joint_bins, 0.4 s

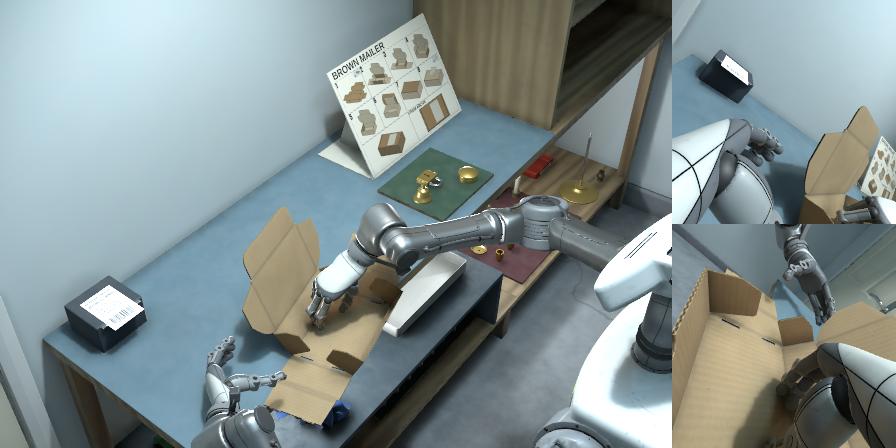R joints 60 39 -55 99 69 -59 -13, 695 -40 21, 19 -2 -98, 27 96 3, 43, tips 14 24 134, 26 88 137, 7 77 135, -11 44 72. L joints 25 27 0 101 77 -58 48, 700 187 80, 1 -98 -21, -100 -2 7, 104, tips 8 15 130, 25 -117 132, 7 -117 132, -11 -118 129. Torso joints 621. Base. Camera -102 887 1289, 49 -59 -64, -78 -63 -2

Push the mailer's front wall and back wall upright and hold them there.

128 128 128 128 128 128 128 94 128 128 128 127 122 127 128 128 128 128 128 128 128 128 128 128 128 128 128 255 128 124 130 129 131 131 128 131 129 127 182 105 128 128 128 128
